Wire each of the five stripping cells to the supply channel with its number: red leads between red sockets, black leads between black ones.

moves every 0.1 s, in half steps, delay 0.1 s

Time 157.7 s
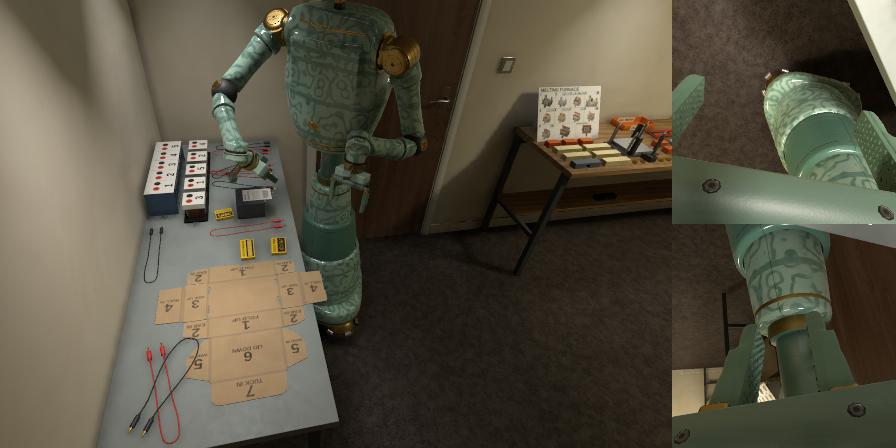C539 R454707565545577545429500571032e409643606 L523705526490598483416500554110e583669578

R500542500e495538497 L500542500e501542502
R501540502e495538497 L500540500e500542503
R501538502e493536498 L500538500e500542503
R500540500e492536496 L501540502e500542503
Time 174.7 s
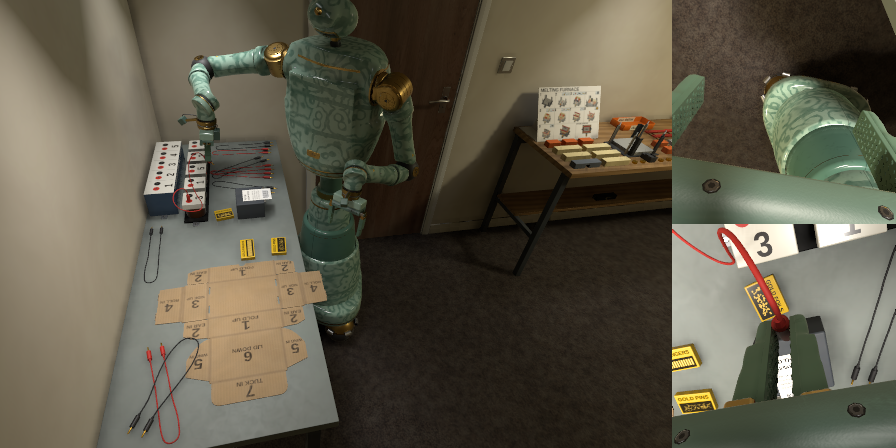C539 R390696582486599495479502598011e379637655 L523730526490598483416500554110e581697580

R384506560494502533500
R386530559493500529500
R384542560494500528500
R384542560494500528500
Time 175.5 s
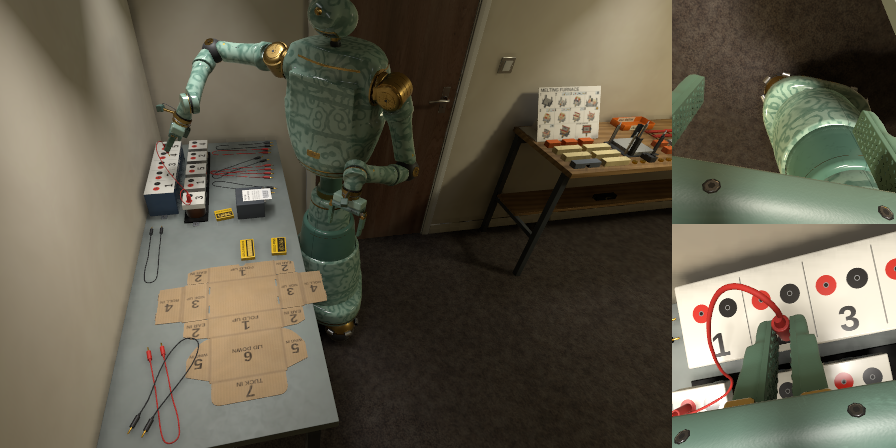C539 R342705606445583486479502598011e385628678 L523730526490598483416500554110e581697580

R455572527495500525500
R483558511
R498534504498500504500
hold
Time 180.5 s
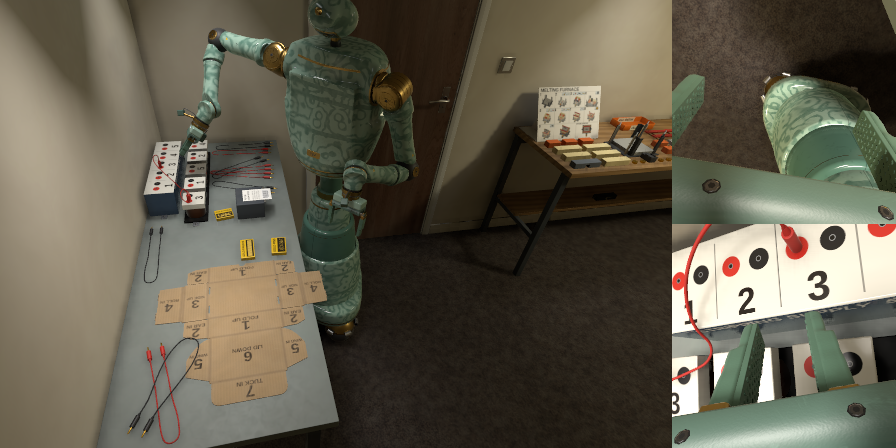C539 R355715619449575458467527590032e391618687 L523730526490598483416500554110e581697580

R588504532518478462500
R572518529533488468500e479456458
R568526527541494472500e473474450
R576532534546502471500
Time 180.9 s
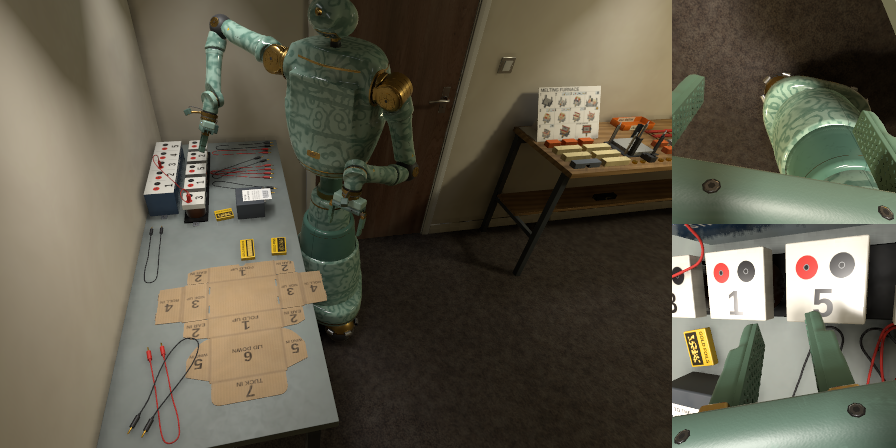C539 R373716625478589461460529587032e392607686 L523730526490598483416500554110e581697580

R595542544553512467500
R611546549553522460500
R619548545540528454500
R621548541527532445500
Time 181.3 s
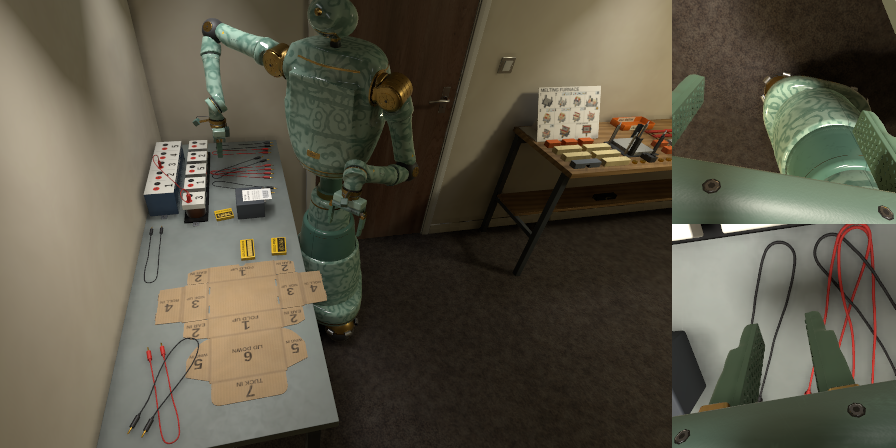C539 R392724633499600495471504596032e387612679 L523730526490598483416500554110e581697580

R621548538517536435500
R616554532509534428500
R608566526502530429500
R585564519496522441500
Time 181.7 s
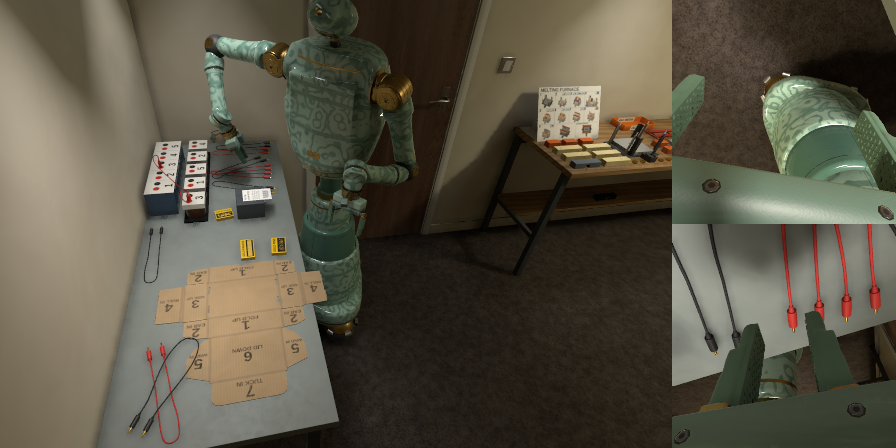C539 R417735642543590505494497600032e387628682 L523730526490598483416500554110e581697580

R560550513494514458500
R533530506495508475500
R514512501
hold
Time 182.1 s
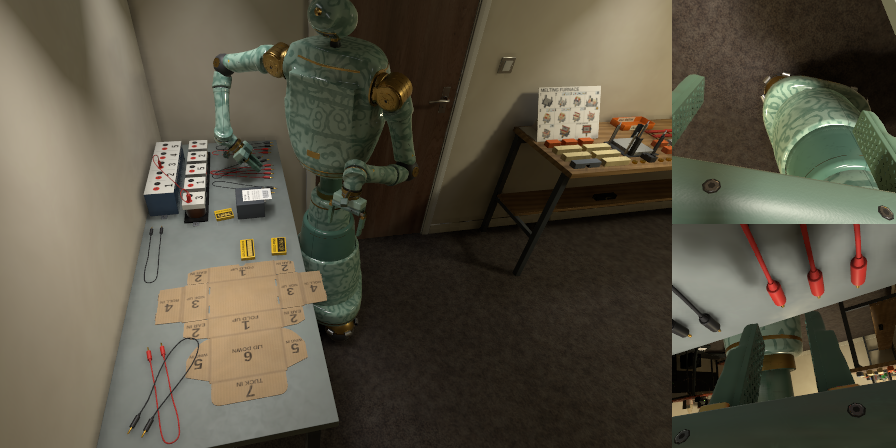C539 R430746645570571496505500600032e393645685 L523730526490598483416500554110e581697580

hold
R500500500
Re509508508
Re519516518
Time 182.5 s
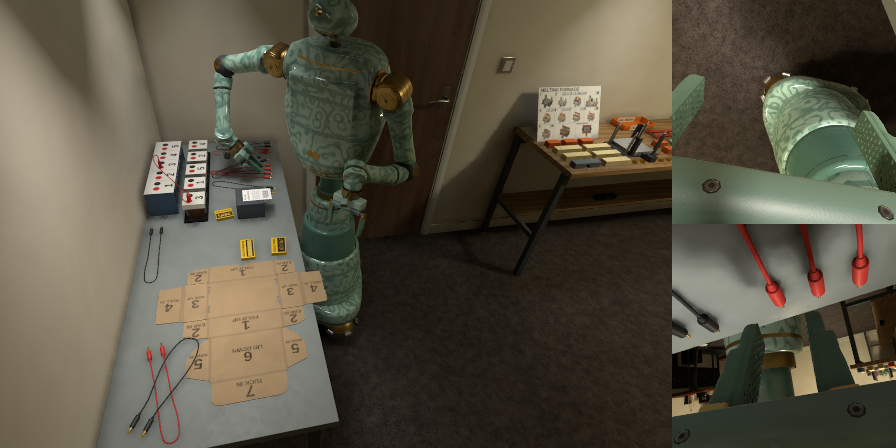C539 R431746645570571496506500600032e393646685 L523730526490598483416500554110e581697580

Re526518525
R503498500e531522529
Re538528531
Re546534532
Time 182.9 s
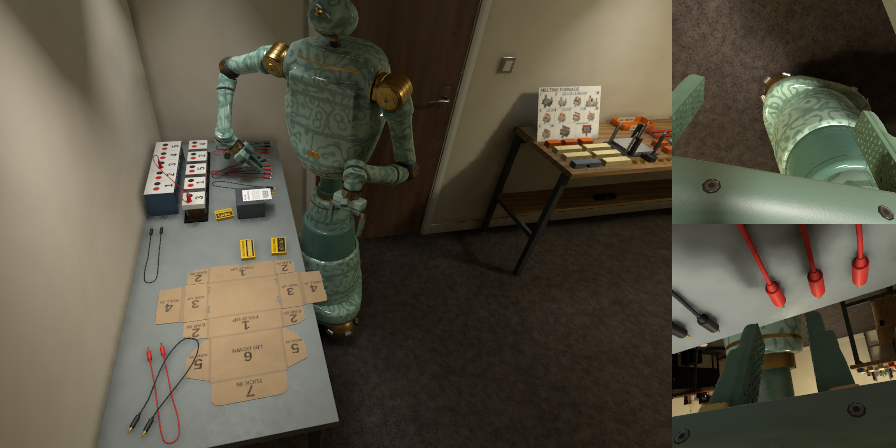C539 R431746645570571496506500600032e398649690 L523730526490598483416500554110e581697580

R500500500e554540531
Re561546528
R502500499499500498500e566550524
Re569554516
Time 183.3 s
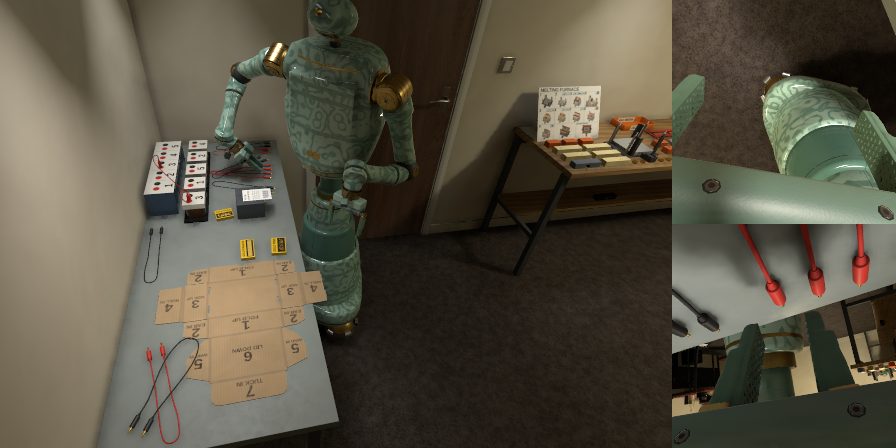C539 R431746645570571496506500600032e409657696 L523730526490598483416500554110e581697580

Re572554509
Re574554502
Re554544497
hold
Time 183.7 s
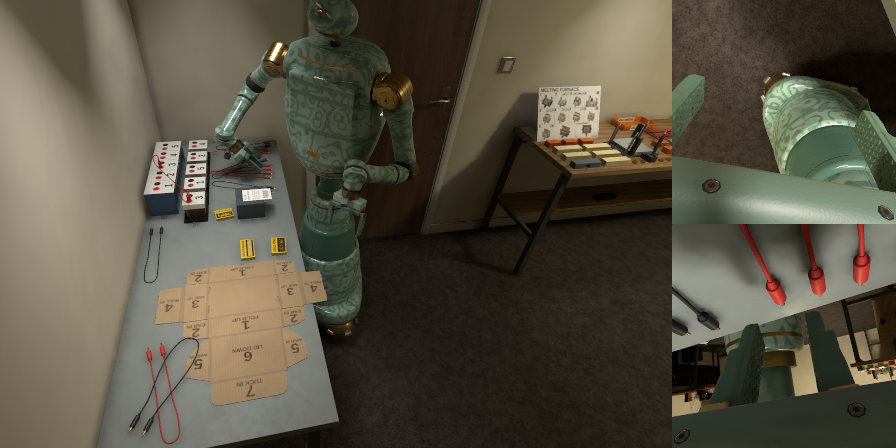C539 R431746645571571495506501600032e424668699 L523730526490598483416500554110e581697580

hold
hold
hold
R515514496500498500490
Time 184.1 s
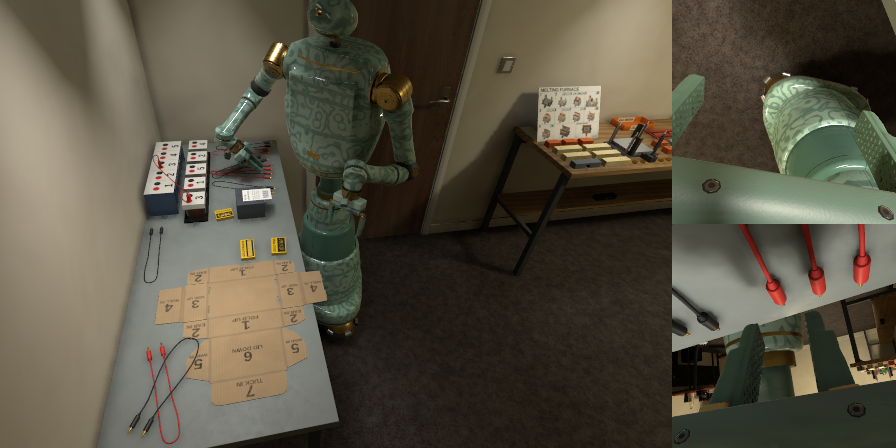C539 R431746645571571496506500600032e427671699 L523730526490598483416500554110e581697580

R528530493501496502500
R528542493
R522542495500496500500e524532478
R510532497
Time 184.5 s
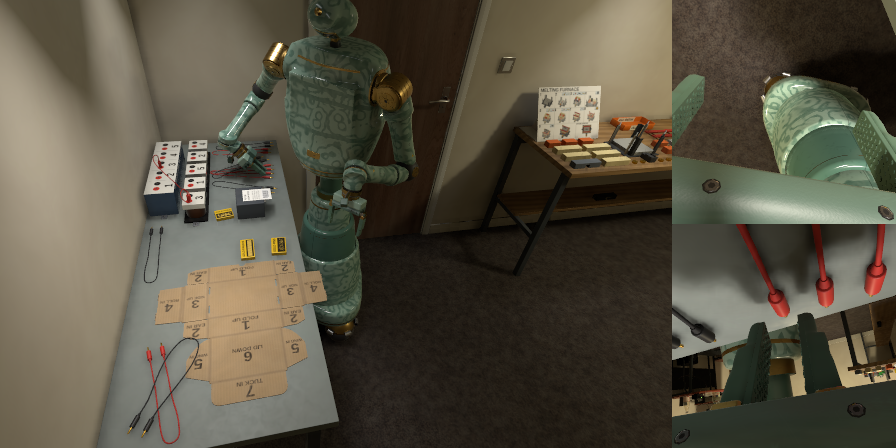C539 R435752644570571497504500600022e430674697 L523730526490598483416500554110e581697580

R504520499
R500510500
hold
hold
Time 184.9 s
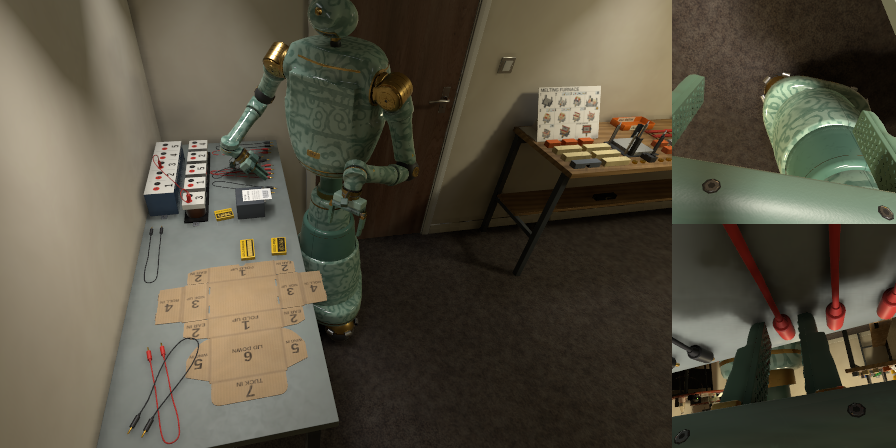C539 R436756644571570498503500600022e432677694 L523730526490598483416500554110e581697580

hold
R498504501501500502478
R498502501
hold
hold
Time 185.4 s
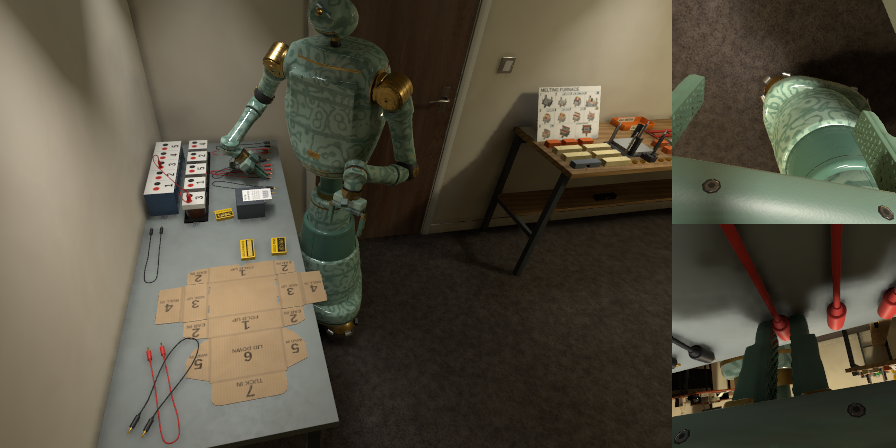C539 R436756643571570498503500600011e431678694 L523730526490598483416500554110e581697580

hold
hold
R494472502501500504500
R482444507500500510500
R453438518497496528500e495448545
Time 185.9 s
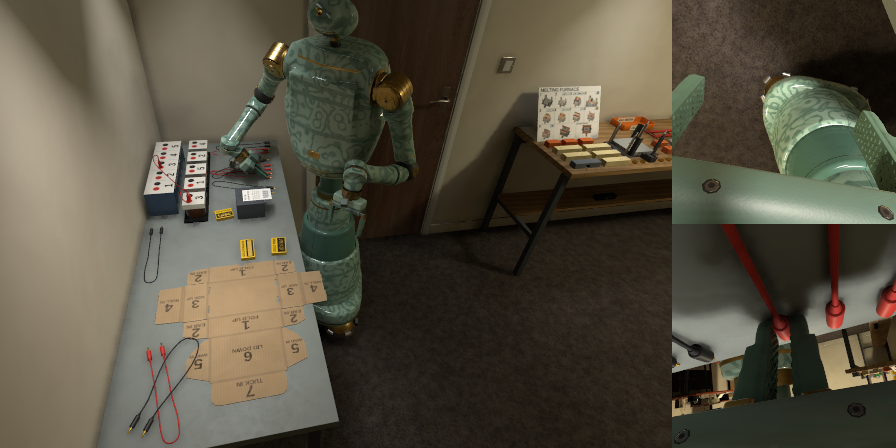C539 R436754643570571499503499600011e431676695 L523730526490598483416500554110e581697580

R425446528495494545500e513448548
R408454533494494553500e527454545
R404458534494492556500e539464538
R404460534495492558500e552476532
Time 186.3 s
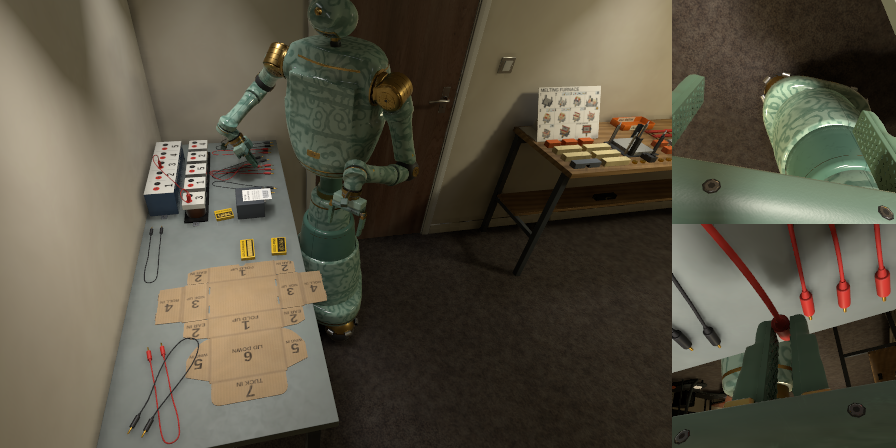C539 R422742648548588498499503600011e433666705 L523730526490598483416500554110e581697580

R406460533495492561500e564490522
R404458531495492561500e586518508
R403456532495492561500e600542486
R403456532495494561500e597546473
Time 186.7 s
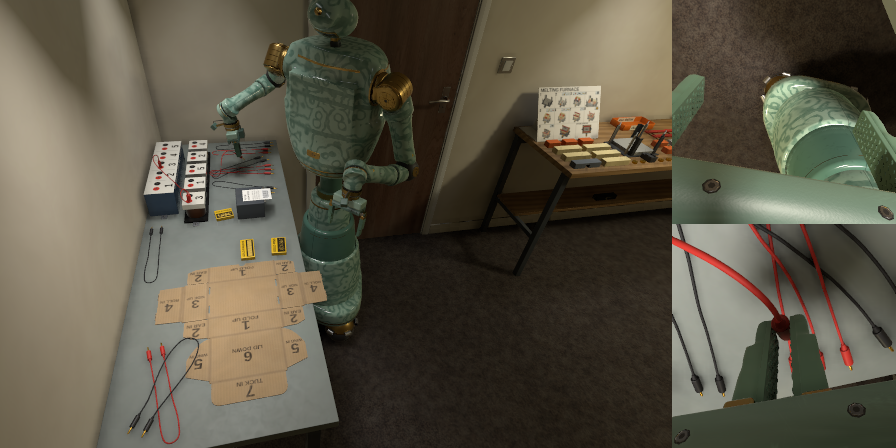C539 R402734655508600496491505600011e446664709 L523730526490598483416500554110e581697580

R401454534495494561500e577534474
R400452535495494561500e556520480
R394450537495494558500e540518483
R385460539496494552500e510518484
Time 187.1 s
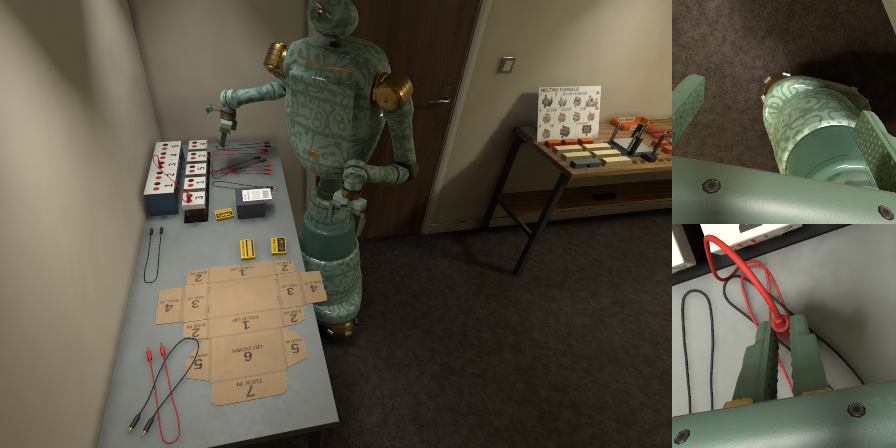C539 R382724662467594491485504599011e461671705 L523730526490598483416500554110e581697580

R379478541495494545500
R381500540497496541500
R393520540498498535500
R429534527499498524500
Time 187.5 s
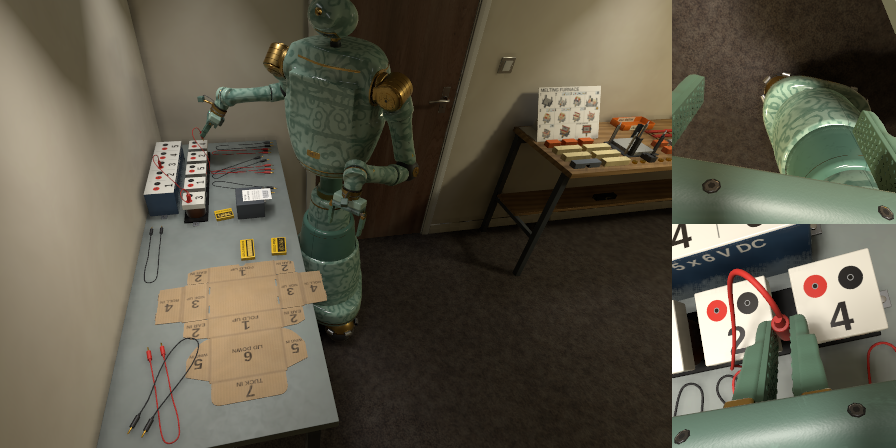C539 R358720670440579486480501598011e459674702 L523730526490598483416500554110e581697580

R467538514500498513500
R490526503
R498510501500500503500
hold
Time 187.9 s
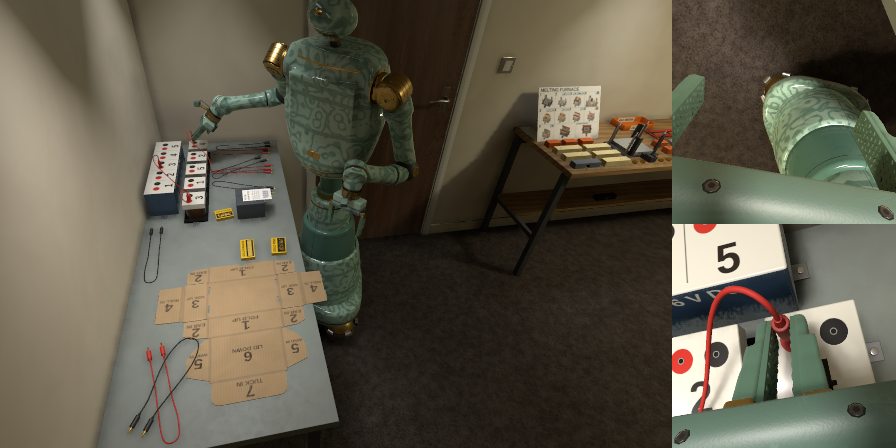C539 R348726674431571485478499598011e456678699 L523730526490598483416500554110e581697580

hold
hold
R500506503
R499514506
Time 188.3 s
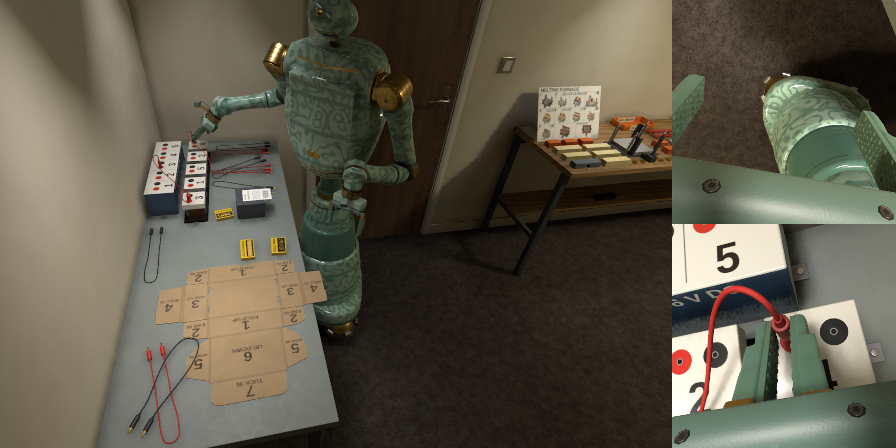C539 R348727674431571485478499598011e456678699 L523730526490598483416500554110e581697580

R500514503
R500512500
R500510500
R500510500
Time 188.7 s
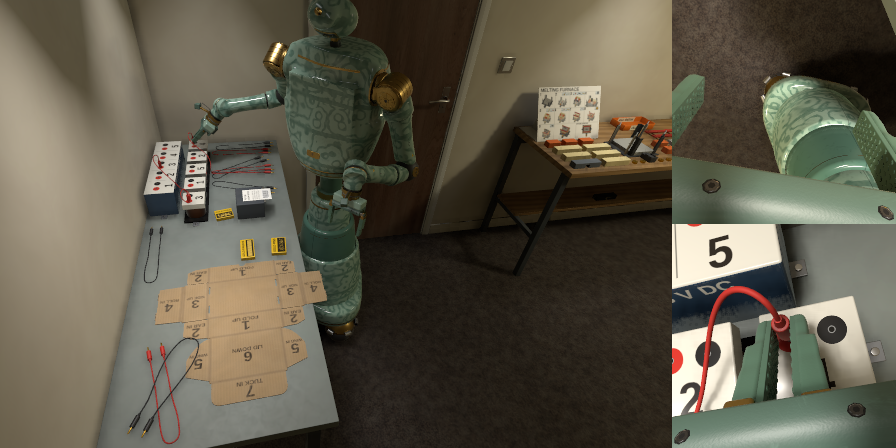C539 R348729674431571485478500598011e456679698 L523730526490598483416500554110e581697580

hold
hold
hold
R500516500
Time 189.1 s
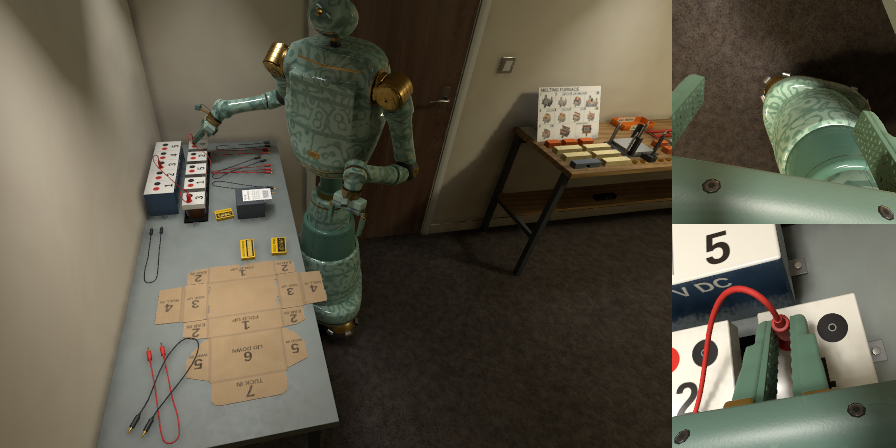C539 R348730674431571485478500598011e456679698 L523730526490598483416500554110e581697580

R500528500
R500532500
R500530500
R500526500
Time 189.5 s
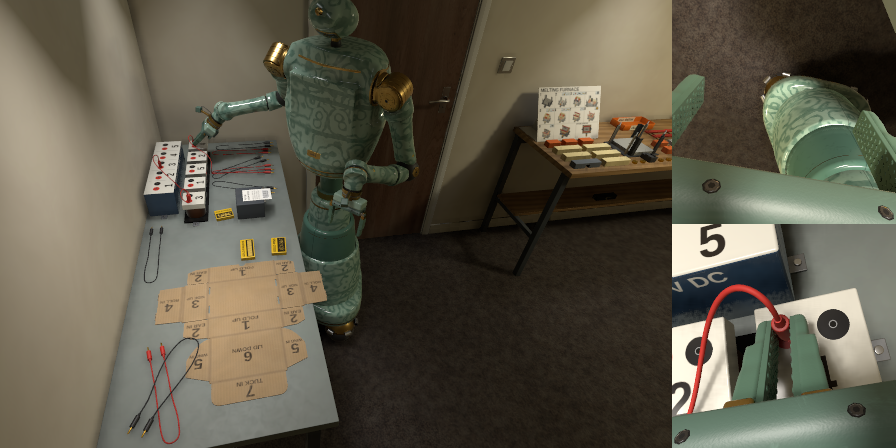C539 R348733674430570485478499598011e456680697 L523730526490598483416500554110e581697580

hold
R501516502
R501508502
R501502502
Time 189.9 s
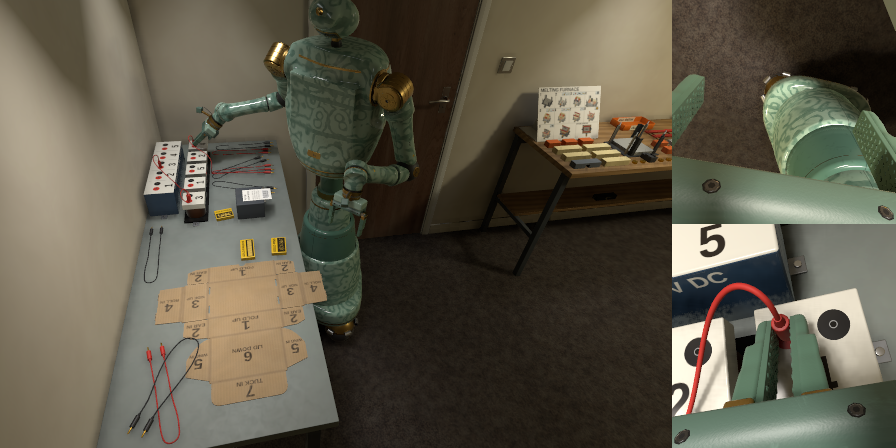C539 R348733674429569485478499598011e456680696 L523730526490598483416500554110e581697580

R500500500
R500498500
hold
hold
